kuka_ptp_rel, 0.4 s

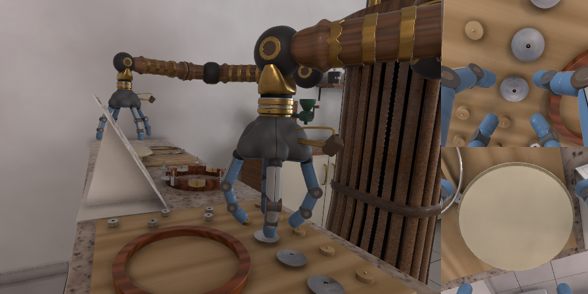R joints 52 91 -90 70 91 -90 -9, 800 -485 992, 0 0 -100, 89 45 0, 195, tips 0 -110 179, 109 0 179, 0 109 179, -109 0 179. L joints 60 86 -95 117 84 -87 -63, 603 281 927, 0 0 -100, 50 87 0, 72, tips 0 46 179, 46 0 179, 0 -46 179, -46 0 179. Torso joints 292. Base. Camera 864 655 1121, -39 -91 -16, -92 39 3

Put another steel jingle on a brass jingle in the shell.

L: PTP_REL {A1 -0.14, A2 -1.26, A3 -2.15, A4 -0.49, A5 -2.07, A6 1.39, A7 -0.05}
L: GRIP(54.2)
L: SET_thumb({thumb_x 0.0, thumb_y -8.1, thumb_z 0.0})
L: SET_index({index_x -6.2, index_y 0.0, index_z 0.1})
L: SET_middle({middle_x -0.1, middle_y 6.2, middle_z 0.0})
L: SET_ring({ring_x 6.2, ring_y 0.0, ring_z 0.1})
